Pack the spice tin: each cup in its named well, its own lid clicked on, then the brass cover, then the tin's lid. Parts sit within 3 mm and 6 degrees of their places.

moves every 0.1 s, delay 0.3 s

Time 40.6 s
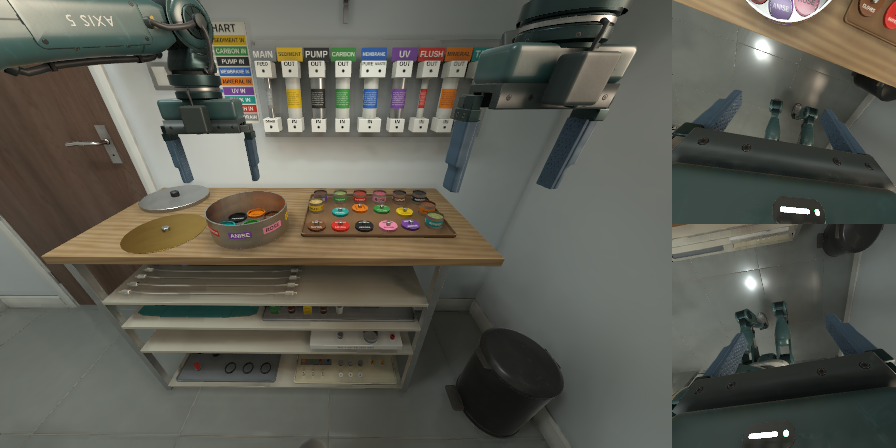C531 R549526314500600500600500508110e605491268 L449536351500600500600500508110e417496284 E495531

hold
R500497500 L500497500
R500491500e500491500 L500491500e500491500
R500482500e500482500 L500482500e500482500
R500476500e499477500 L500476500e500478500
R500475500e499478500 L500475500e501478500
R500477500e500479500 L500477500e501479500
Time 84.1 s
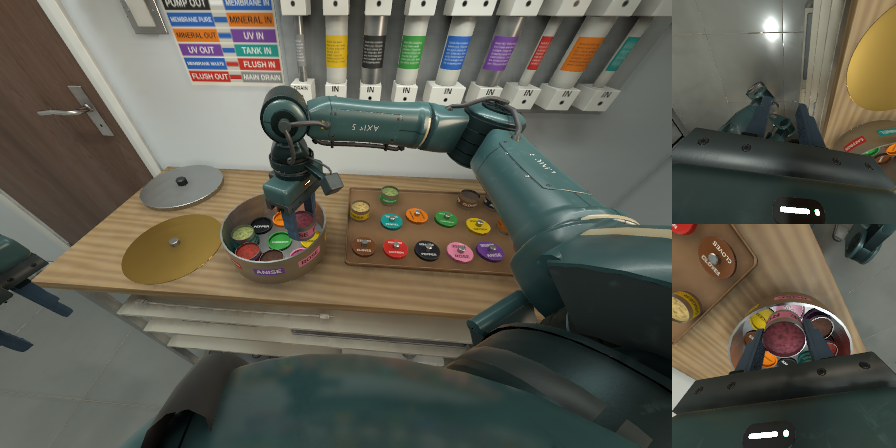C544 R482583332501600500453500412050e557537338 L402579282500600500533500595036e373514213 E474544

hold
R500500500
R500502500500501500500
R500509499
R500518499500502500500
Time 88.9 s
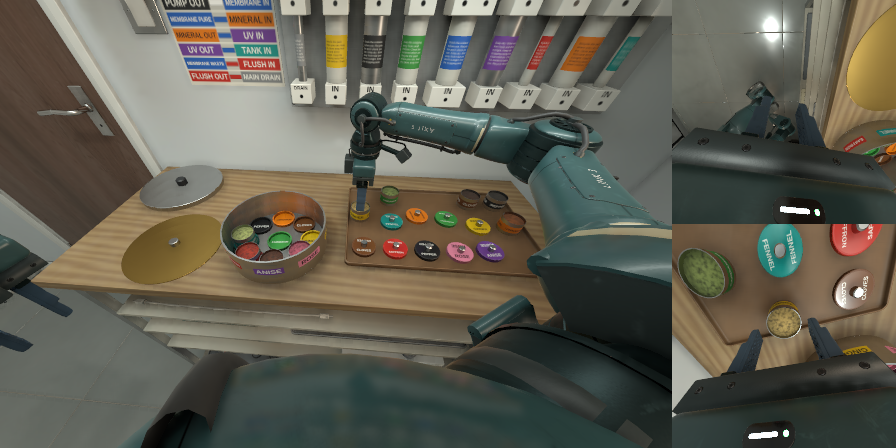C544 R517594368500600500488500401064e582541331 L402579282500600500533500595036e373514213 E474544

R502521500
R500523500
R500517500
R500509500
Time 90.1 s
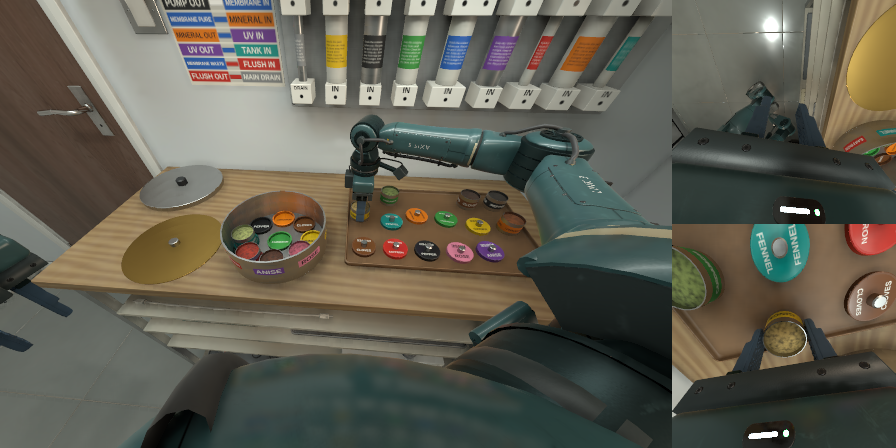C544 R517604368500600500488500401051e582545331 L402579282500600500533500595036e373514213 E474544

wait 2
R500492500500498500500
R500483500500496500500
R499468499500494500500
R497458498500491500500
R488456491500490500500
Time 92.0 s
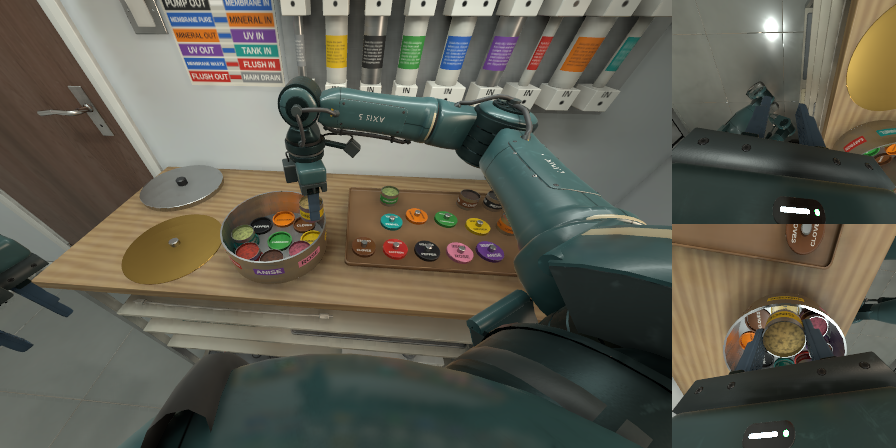C544 R487583346501600500528500404050e560536337 L402579282500600500533500595036e373514213 E474544

hold
R501508501
R501519502
R501533502
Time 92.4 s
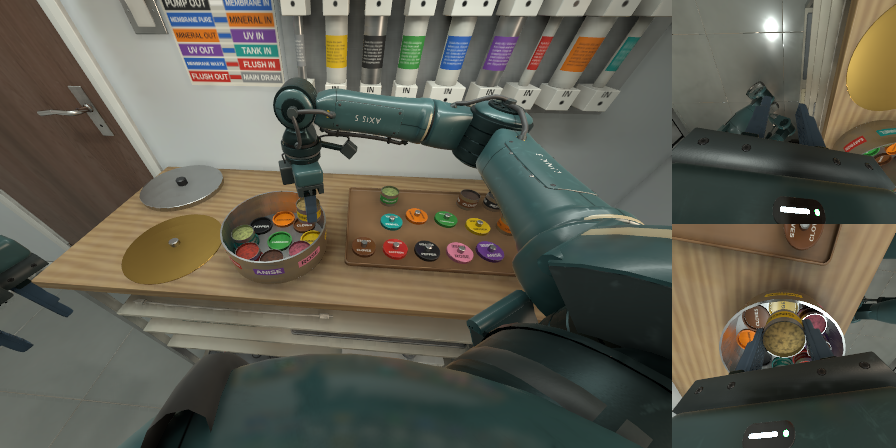C544 R486583345500600500529500404050e560537337 L402579282500600500533500595036e373514213 E474544

R500541501
R500536500
R500525499
R500515500
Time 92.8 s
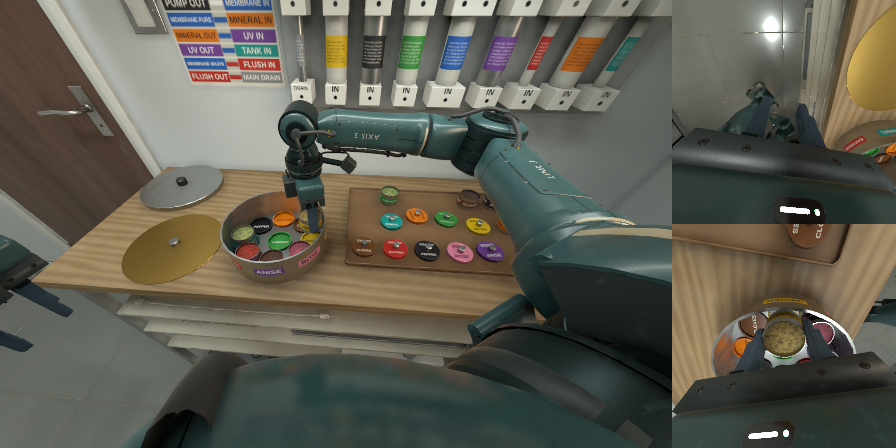C544 R486594346501600500529499404050e560540337 L402579282500600500533500595036e373514213 E474544

R500509500
R500504500
R500501500500500500510
R500501500500500500505
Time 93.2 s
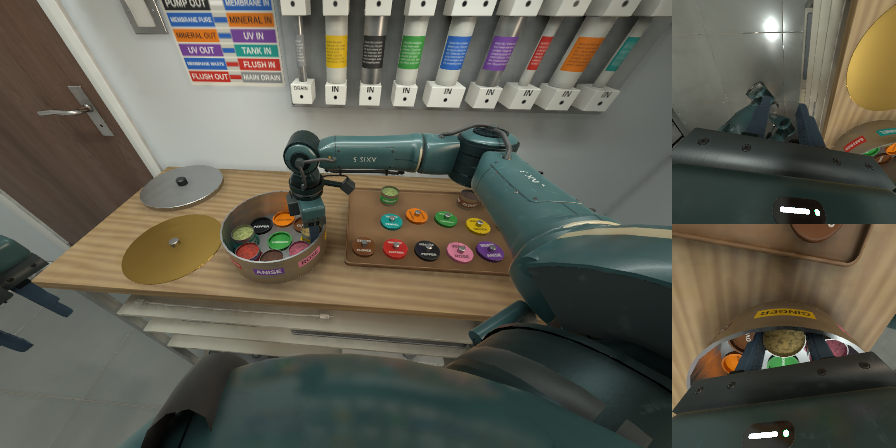C544 R486604346500600500529500404050e560546337 L402579282500600500532500595036e373514213 E474544

hold
hold
hold
hold
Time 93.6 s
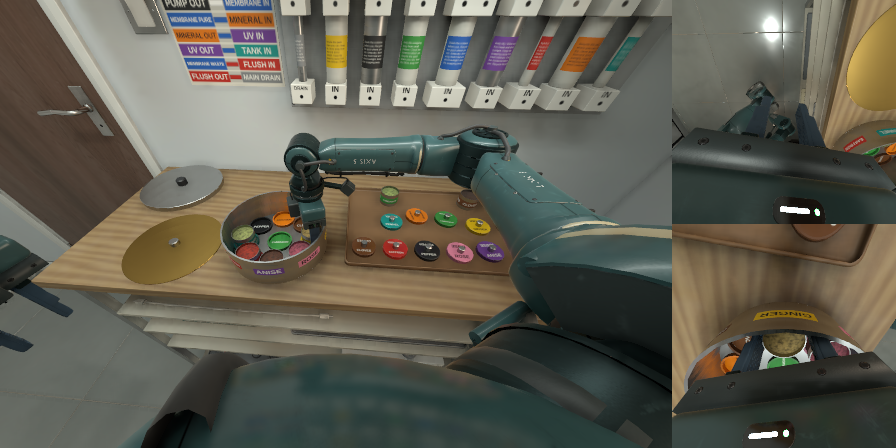C544 R486604346500600500529500404055e560546337 L402579282500600500532500595036e373514213 E474544

R500491500
R500480500
R500465500
R503456500
R517462505500498500500
R534474511500496500509
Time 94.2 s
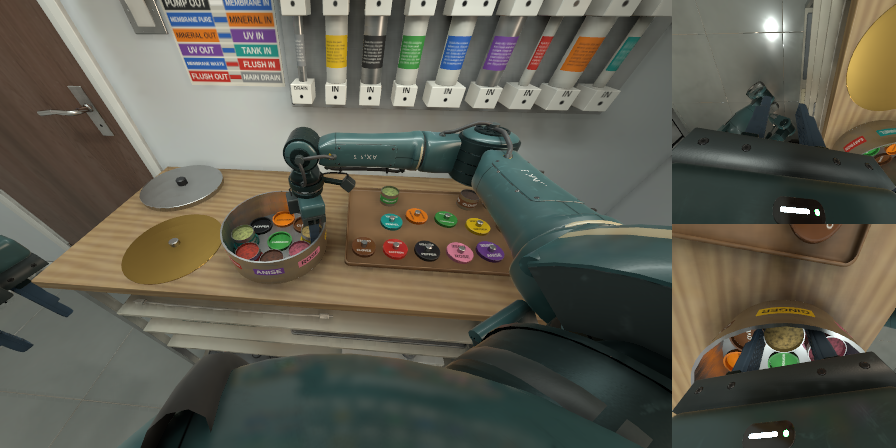C544 R486600346500600500529500404055e561545337 L402579282500600500533500595036e373514213 E474544

R546488515500496500500
R551498516499495500500
R553503517499495500500
R554504517500495500500e541500481
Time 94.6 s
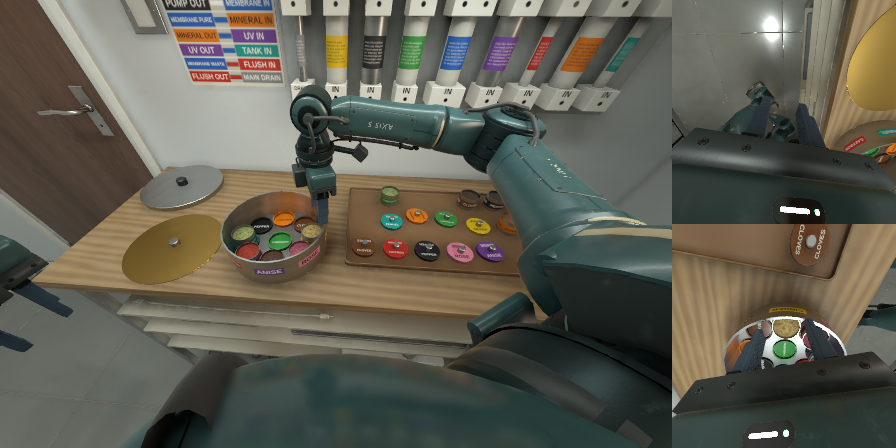C544 R493585348500600500531500405060e567538336 L402579282500600500533500595036e373514213 E474544

R553505517500495499500e539499479
R552506517500495499500
R552506517500495500500
R553506517500495500500
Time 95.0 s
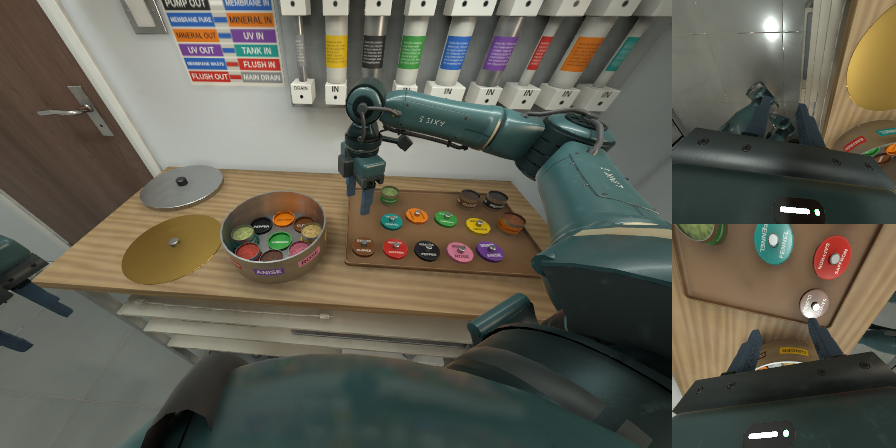C544 R516585355500600500538500408064e586539329 L402579282500600500533500595036e373514213 E474544

R553506516500495500500 L500500500
R552506516500495499500
R552505517500494499500
R553505517500494500500
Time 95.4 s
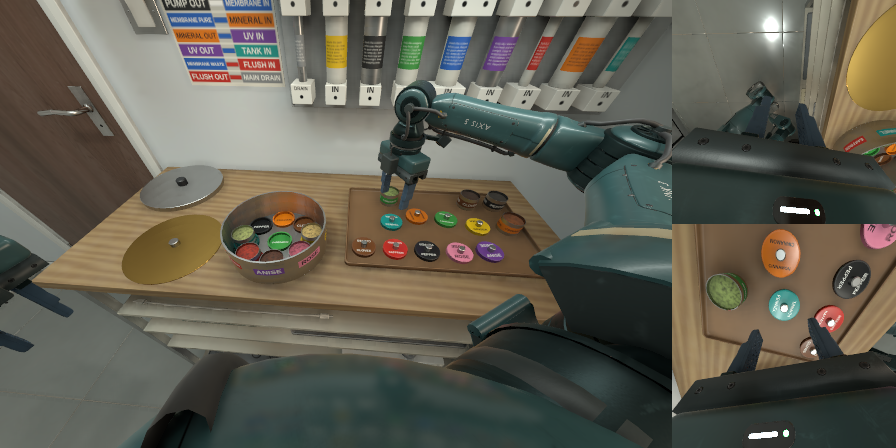C544 R539588362500600500545500411064e600540319 L402579282500600500533500595036e373515213 E474544

R552506517500495500500
R552506517501495500500
R552505517501495500500
R551505516500495499500
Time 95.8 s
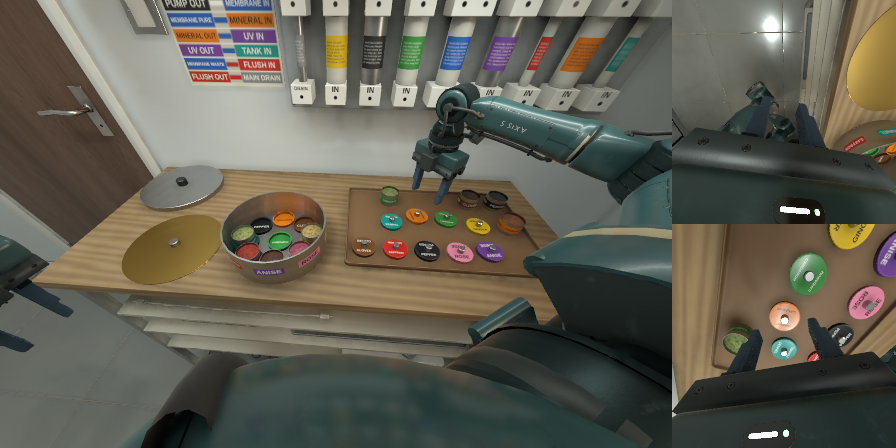C544 R562590369500600499553499415064e608540311 L402579282500600500533500595036e373515213 E474544

R545505514500495499500
R537504512500496500500
R525503508
R512502505501499500500
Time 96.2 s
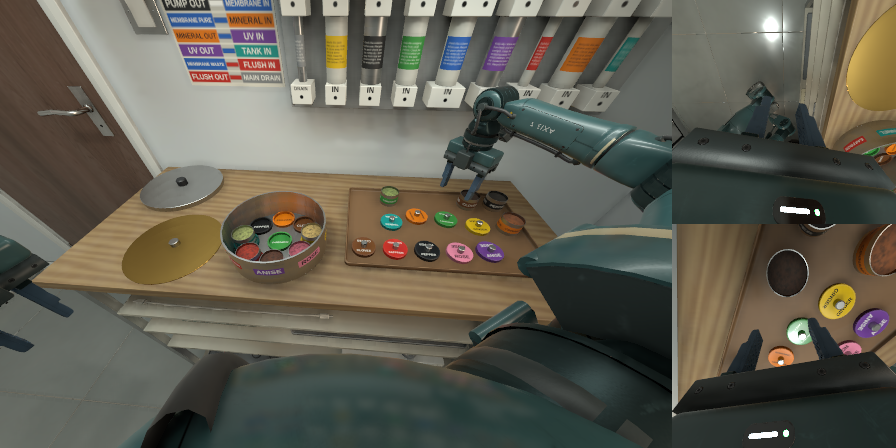C544 R585592377500600499559500419064e612540307 L402579282500600500533500595036e373515213 E474544

R504500502501499499500
hold
hold
R499500500
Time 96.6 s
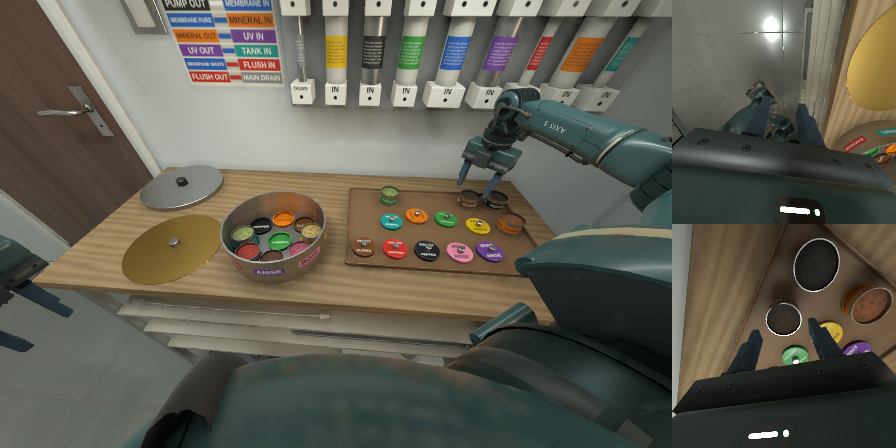C544 R596594380500600500562500421064e612541307 L402579282500600500532500595036e373515213 E474544

R499501500
R501507501
R503514502
R502520501
R500523500
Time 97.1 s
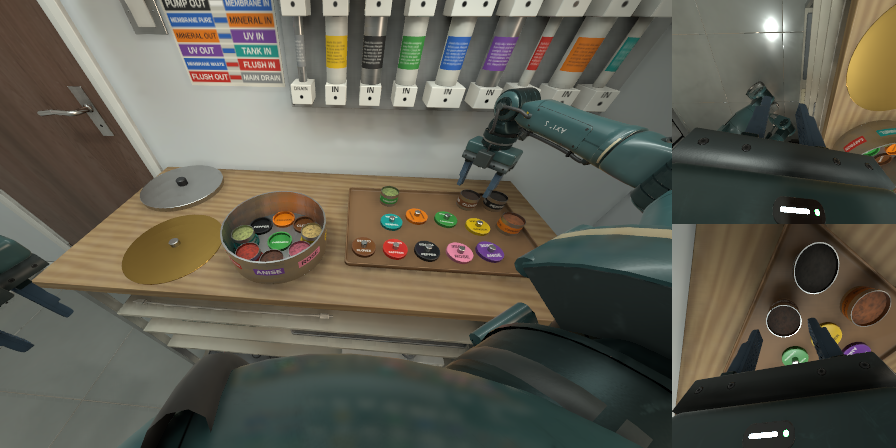C544 R596594380501600500562500422064e612541307 L402579282500600500533500595036e373515213 E474544

R500518500
R500510500
hold
R500501500
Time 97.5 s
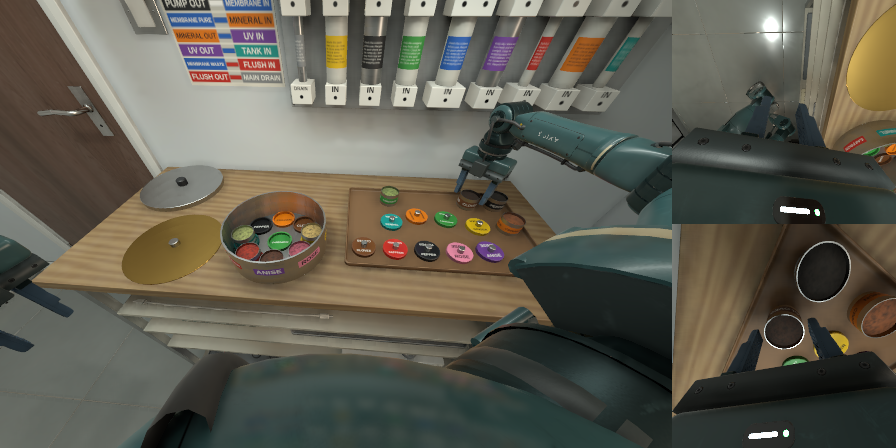C544 R597602381501600500562500422064e611542307 L402579282500600500533500595036e373515213 E474544

R500500500500500500477
hold
hold
hold
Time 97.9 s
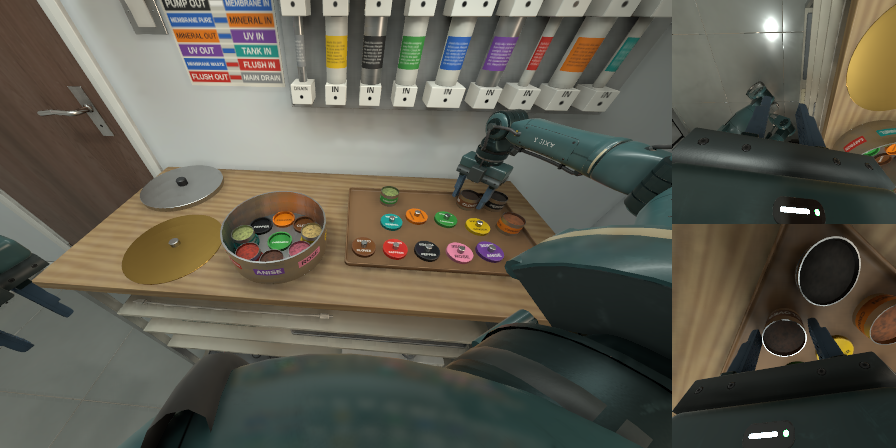C544 R597604381501600500562500422064e611542307 L402579282500600500533500595036e373515213 E474544

hold
hold
hold
hold
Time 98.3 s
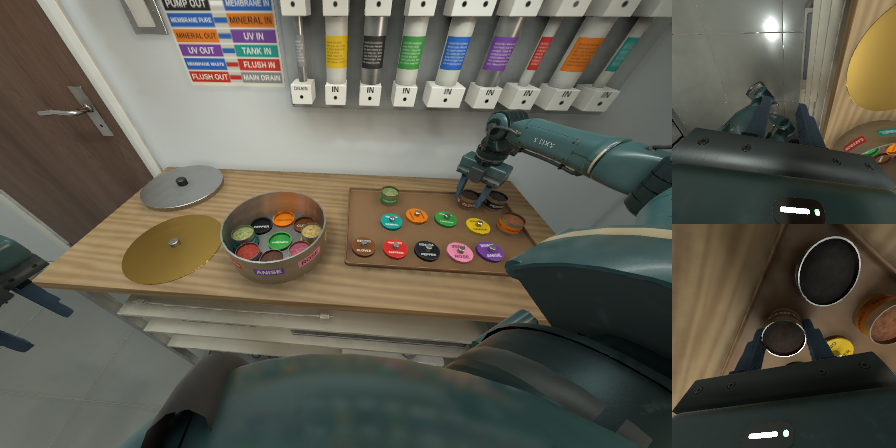C544 R597604381501600500562500422051e611542307 L402579282500600500533500595036e373515213 E474544

R500492500
R500482500
R500468500
R498457499
R486456497500499500500
R472463495500498500500e496492505 Le500500500
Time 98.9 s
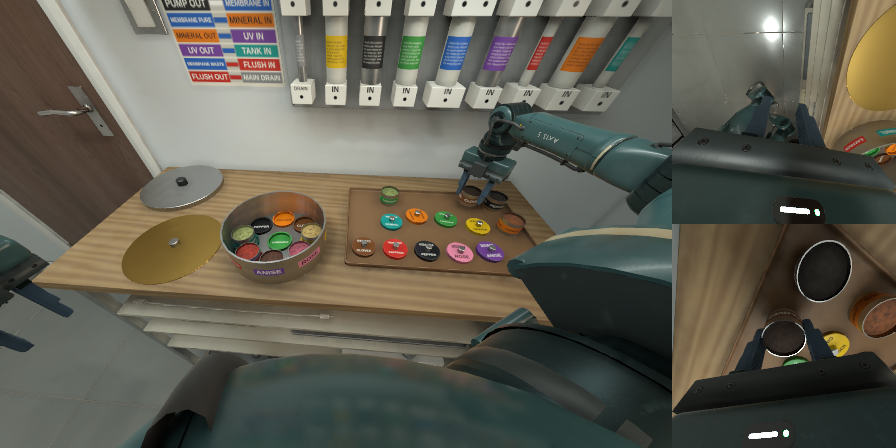C544 R597599381501600500562500422051e611542307 L402579282500600500533500595036e373515213 E474544

R459478493499496500500
R452491491499495500500
R448500490500495500500
R447501490500495500500
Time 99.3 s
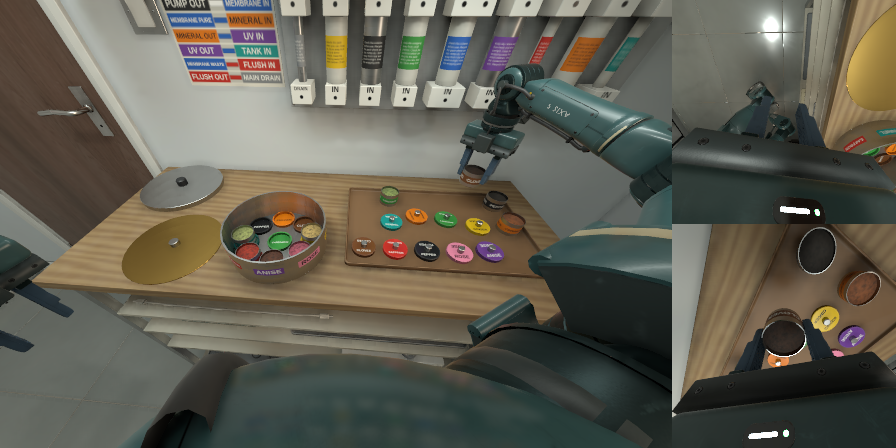C544 R589582379501600500564500423051e611539308 L402579282500600500533500595036e373515213 E474544

R447501490500495501500
R449501491500495501500
R449501491500494500500e481498517
R448501491500494500500e479496518
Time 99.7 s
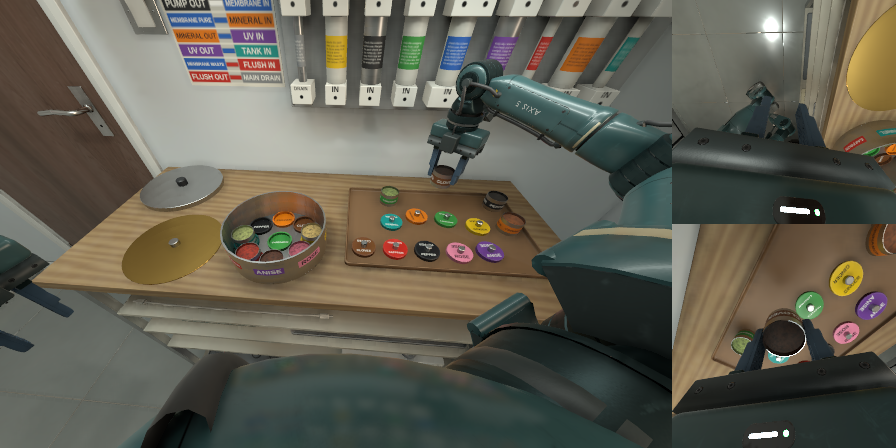C544 R566581375501600500570499428051e607539312 L402579282500600500533500595036e373515213 E474544

R448501490500495500500
R448501490500495500500
R448501491500495501500
R448501491500495501500
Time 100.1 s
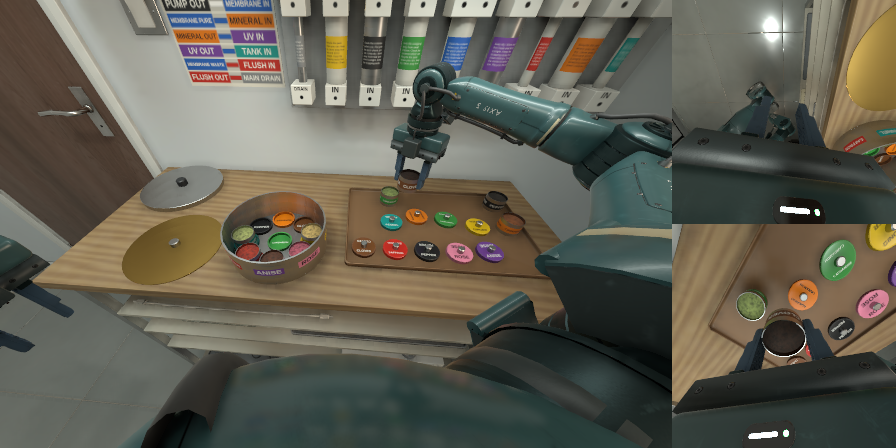C544 R544582371501600500575500434051e599538320 L402579282500600500533500595036e373514213 E474544

R449501491500494500500
R448501491500494500500
R448501490500495500500
R448501490500495500500
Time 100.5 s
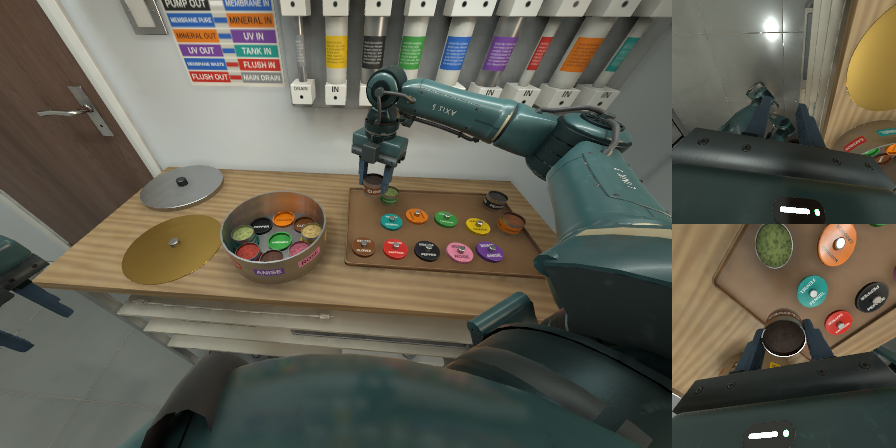C544 R521583367500600500580500440051e587538328 L402579282500600500533500595036e373515213 E474544

R449501490500495500500e457497511
R449501491500495501500e458497508
R455500492500495501500e462497505
R465500494500496500500
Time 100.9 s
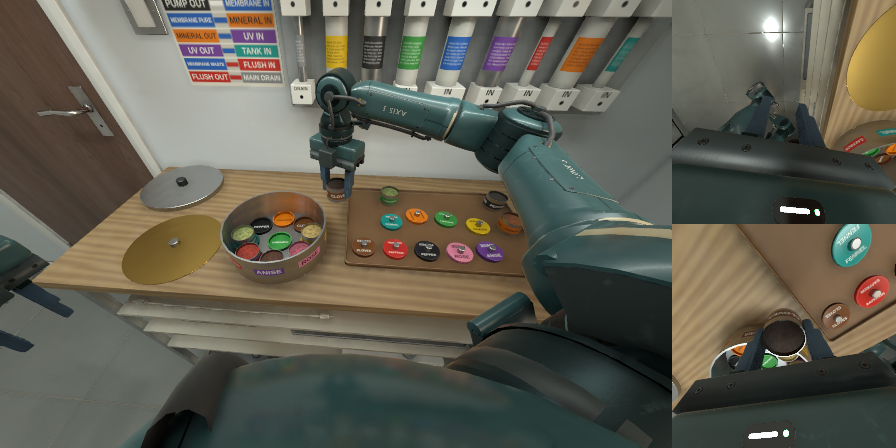C544 R498583363501600500585499447051e570538335 L402579282500600500533500595036e373515213 E474544

R478500496
R489500498
R496500499
R499500500500499501500
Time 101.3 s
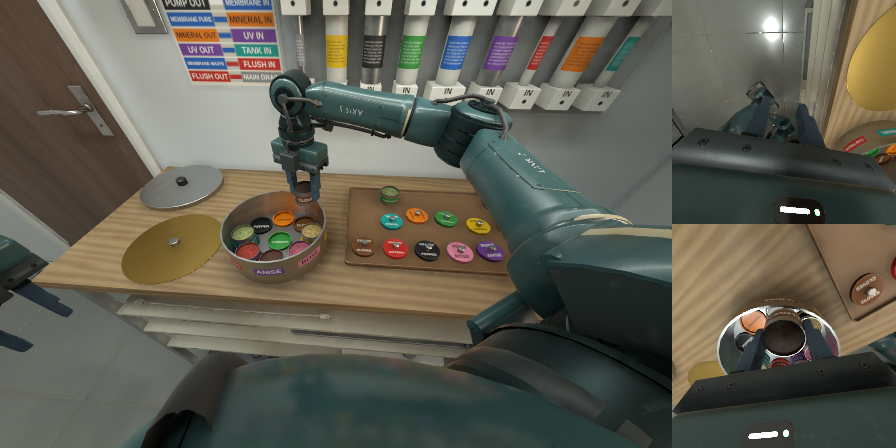C544 R481583360501600500588499452051e553537338 L402579282500600500533500595036e373514213 E474544

hold
R501500500500500500500
R500501500
R500508500500498500500
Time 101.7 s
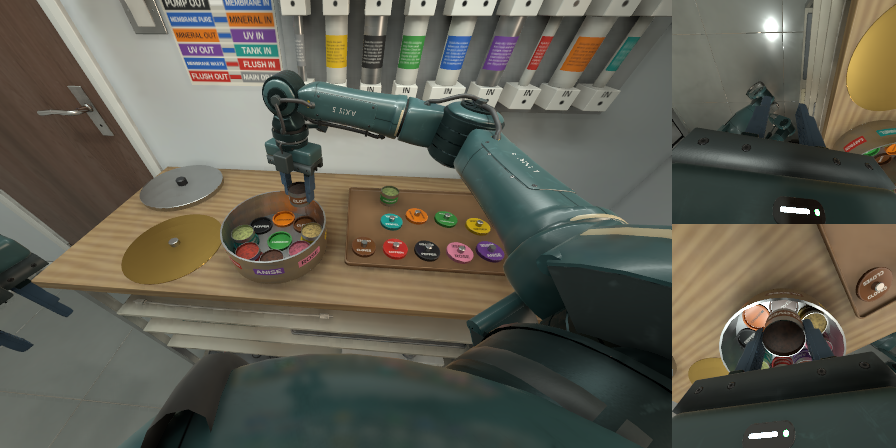C544 R479583359500600500588500453051e550537338 L402579282500600500533500595036e373514213 E474544

R500518500500496500500
R501532500
R500541500
R500536500
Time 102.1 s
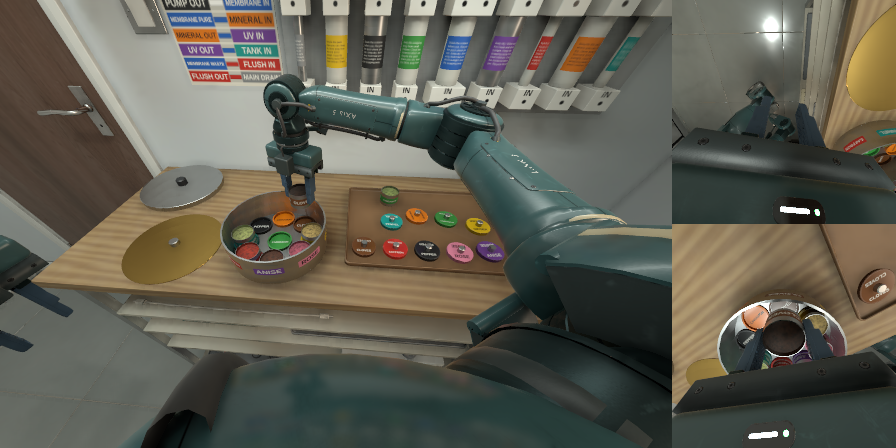C544 R479586359500600500589500455051e550538338 L402579282500600500533500595036e373514213 E474544

R500524501
R500515500
R500509500
R500504500
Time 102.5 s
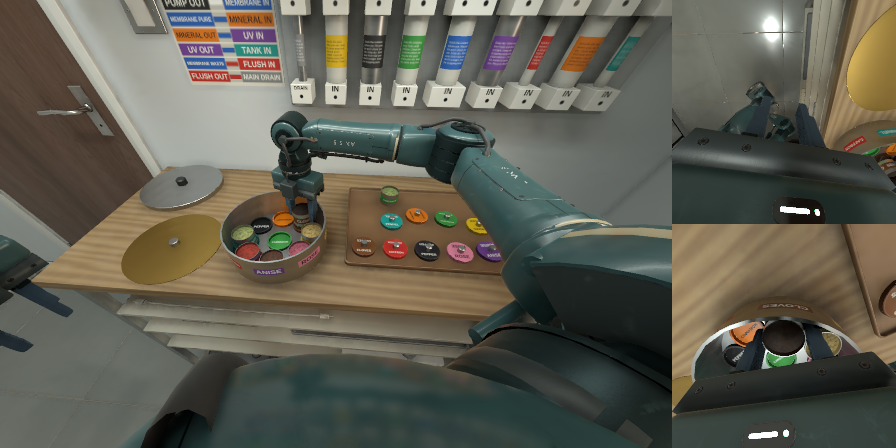C544 R479601359500600500590500456051e551544338 L402579282500600500533500595036e373514213 E474544

R500501500500500500510
R500500500500500500504
hold
hold
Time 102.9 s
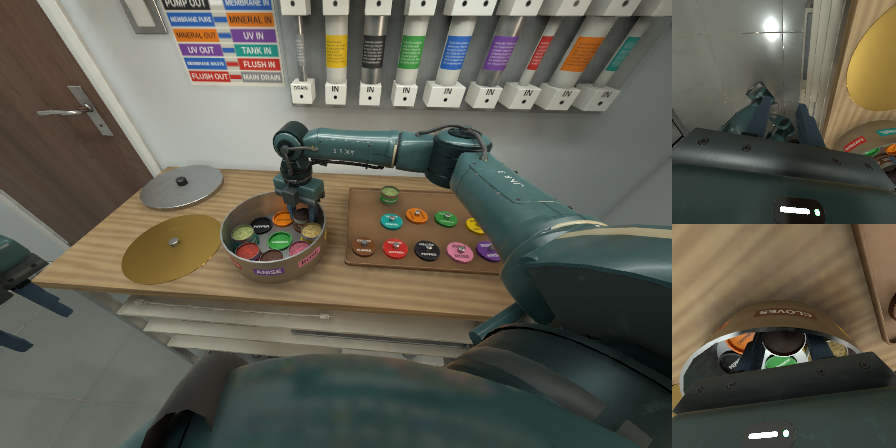C544 R479604359500600500590500456051e551547338 L402579282500600500532500595036e373514213 E474544

hold
hold
R500492500
R500482500
R500467500
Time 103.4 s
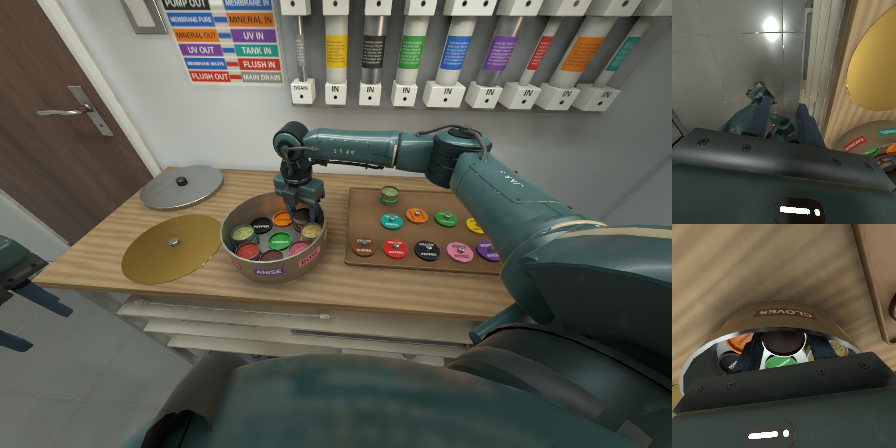C544 R479604359500600500590500456055e551547338 L402579282500600500533500595036e373514213 E474544

R503458499
R516461499
R533472499500501500509
R546486499500502500500
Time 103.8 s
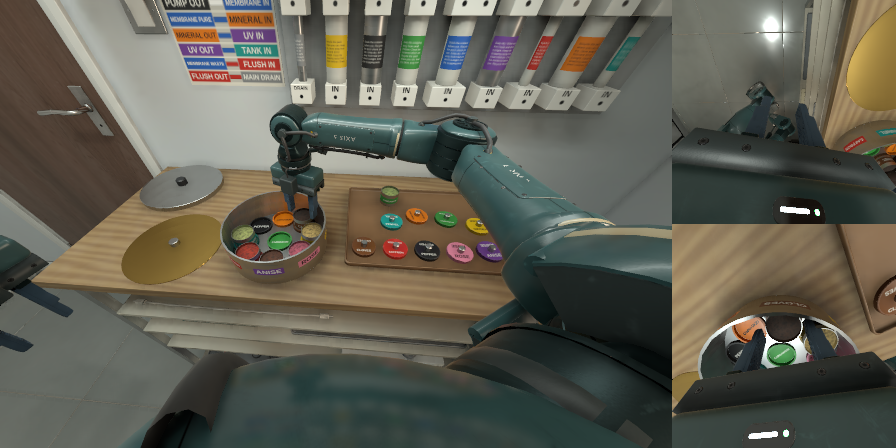C544 R479594359500600500590500456055e551543338 L402579282500600500533500595036e373514213 E474544

R552496499
R553502499499502500500
R553503499
R554504498500502499500
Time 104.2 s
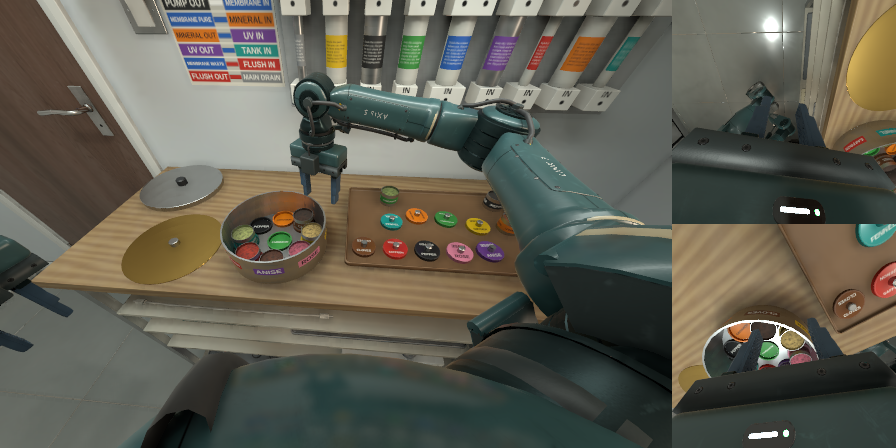C544 R494584359500600501589500455064e563538337 L402579282500600500533500595036e373514213 E474544

R554504498500502499500
R553504499
R553505499500502500500
R553505499
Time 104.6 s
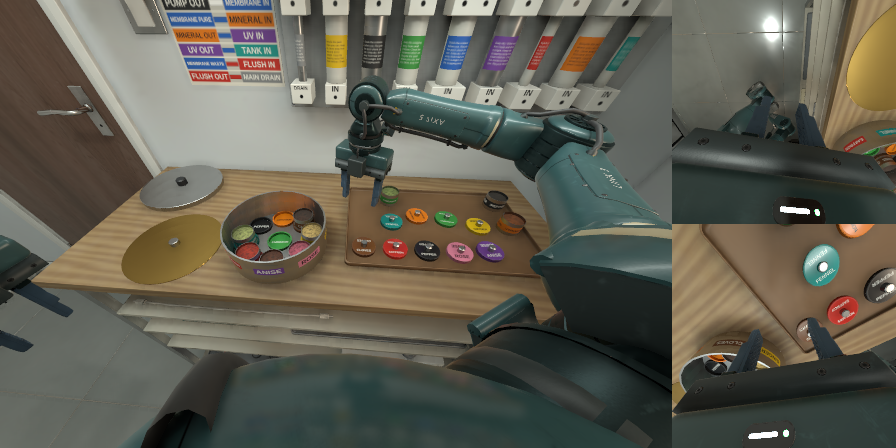C544 R518585358500600500588500452064e584539330 L402579282500600500533500595036e373514213 E474544

R554505499500502500500
R554505499
R553505498499502499500
R553505498
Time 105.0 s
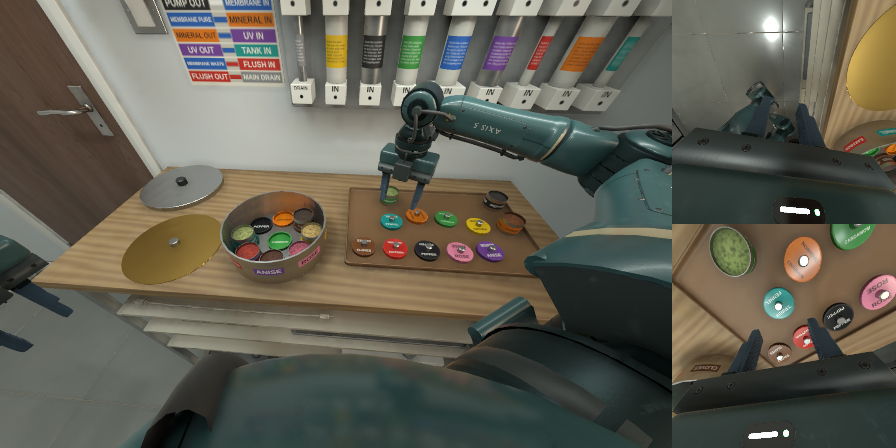C544 R541587358500600501587500450064e601540318 L402579282500600500533500595036e373515213 E474544

R553505499500502500500
R554504499500502500500
R553504499500502500500
R553505498500502499500
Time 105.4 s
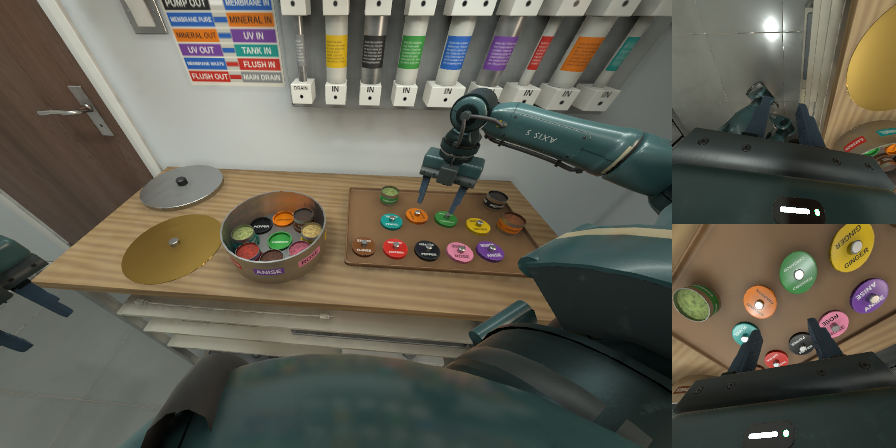C544 R564589357500600500585500448064e614540304 L402579282500600500532500595036e373514213 E474544

R553505499500502499500e511499476
R553505499500502500500e509500478
R552505499e508502481
R546504499500501500500e504500486
